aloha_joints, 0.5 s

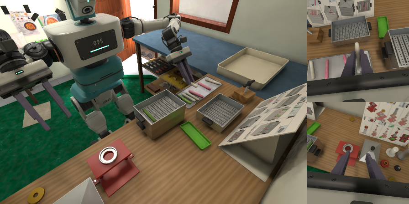R joints 62 72 -22 131 -100 98 42, 449 -316 271, 66 7 -74, 10 -99 0, 52. L joints 85 71 -80 129 -121 72 57, 511 272 136, 64 -5 -76, -9 -100 -1, 15. Torso joints 267. Base. Camera 858 -307 600, -54 49 -68, 69 72 -3
[1.487, 1.242, -1.394, 2.253, -2.108, 1.249, 0.988, 0.12, 1.089, 1.261, -0.382, 2.286, -1.746, 1.704, 0.740, 0.40, 0.267, 0.000, 0.000, 0.000]

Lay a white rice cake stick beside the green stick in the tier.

[1.551, 0.832, -1.379, 2.231, -2.146, 1.509, 1.267, 0.11, 1.082, 1.266, -0.380, 2.288, -1.746, 1.697, 0.740, 0.40, 0.268, 0.000, 0.000, 0.000]
